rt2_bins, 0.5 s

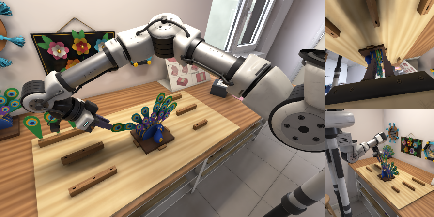R 668 259 135, 0 -67 -74, 100 -1 0, 20. Base. Camera 235 367 527, 61 -52 -59, -60 -80 8

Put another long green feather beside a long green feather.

0 170 163 157 191 127 128 208 128 128 128
